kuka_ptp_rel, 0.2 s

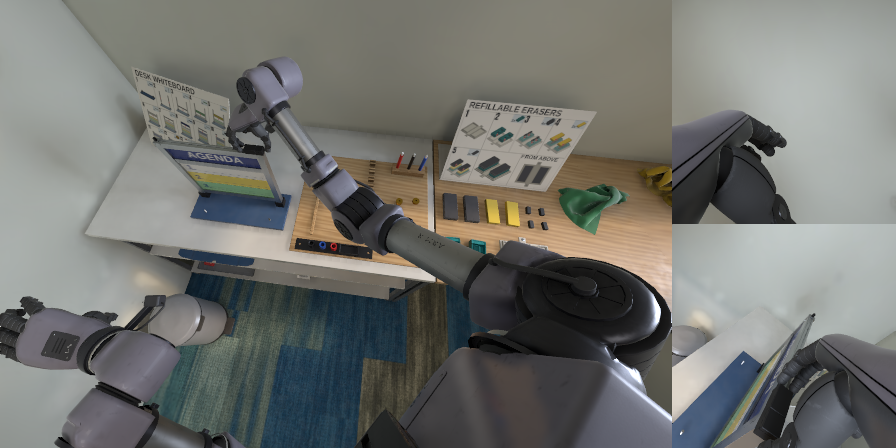R joints 51 1 71 25 -91 -33, 692 -208 332, 2 3 -100, 77 64 3, 60, tips 15 10 124, 24 84 126, 5 84 125, -12 42 59, -28 39 53. L joints 9 4 132 149 66 -149, 560 273 397, 65 28 -71, -56 -45 -69, 96, tips 15 12 123, 26 -105 124, 5 -106 125, -16 -106 122, -40 -102 103. Torso joints 579. Base. Camera 202 -41 869, 29 -28 -92, -70 -71 0

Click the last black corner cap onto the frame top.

R: PTP_REL {A1 0.15, A2 0.00, A3 0.08, A4 0.00, A5 -0.21, A6 0.09}
R: GRIP(60.0)
R: SET_thumb({thumb_x 0.0, thumb_y 1.1, thumb_z 0.0})
R: SET_ring({ring_x 0.2, ring_y -0.6, ring_z 3.3})
R: SET_little({little_x 0.2, little_y -0.6, little_z 2.7})
